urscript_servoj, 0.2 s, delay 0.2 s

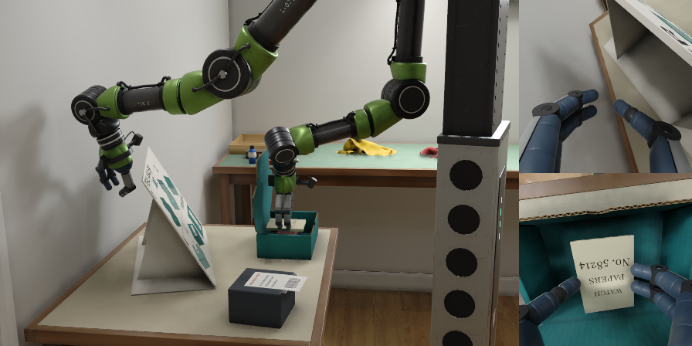R joints -34 -5 83 -37 -92 -68, 373 -100 65, -1 1 -100, -26 97 2, 60, tips 0 -39 136, 12 38 138, -12 38 138. L joints 7 36 48 14 -102 -27, 691 206 208, 39 -45 -81, -87 11 -48, 19, tips 0 19 145, 12 -18 146, -12 -18 146. Torso joints 833. Base. Camera -281 1402 583, 43 -88 -23, -90 -43 -2
servoj([-0.5955, -0.0898, 1.4512, -0.6371, -1.6131, -1.1846]) # right
rq_move(134) # right
set_thumb([0.000, -0.039, 0.136]) # right
set_index([0.012, 0.038, 0.138]) # right
set_middle([-0.012, 0.038, 0.138]) # right
servoj([0.1300, 0.6325, 0.8400, 0.2434, -1.7772, -0.4701]) # left
rq_move(216) # left
set_thumb([0.000, 0.019, 0.145]) # left
set_index([0.012, -0.018, 0.146]) # left
set_middle([-0.012, -0.018, 0.146]) # left
set_torso([0.833])
set_base([0.000, 0.000, 0.0000])

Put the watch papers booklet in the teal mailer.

servoj([-0.5960, -0.0683, 1.3595, -0.6369, -1.5554, -1.1418]) # right
rq_move(138) # right
set_thumb([0.000, -0.040, 0.137]) # right
set_index([0.012, 0.039, 0.139]) # right
set_middle([-0.012, 0.039, 0.139]) # right
servoj([0.1302, 0.6317, 0.8415, 0.2440, -1.7778, -0.4705]) # left
rq_move(210) # left
set_thumb([0.000, 0.020, 0.146]) # left
set_index([0.012, -0.019, 0.147]) # left
set_middle([-0.012, -0.020, 0.147]) # left
set_base([0.000, 0.000, 0.0001])
